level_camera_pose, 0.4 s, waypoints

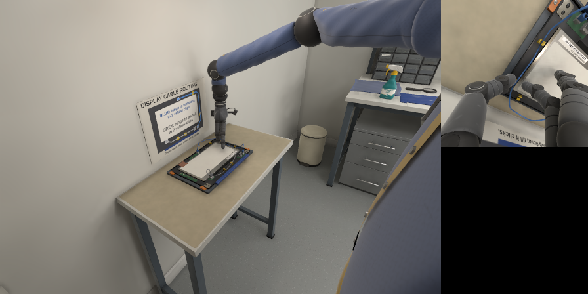R -23 604 1078, -1 100 -8, -10 -8 -99, 44, tips 0 -8 175, 15 91 178, -15 26 179. Base. Camera 1468, -3 52 85, 100 5 0
R494651520499600492490492401044t500500500i500500500m500500500 B500500500

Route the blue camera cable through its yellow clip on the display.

R494650519499600492490492401044
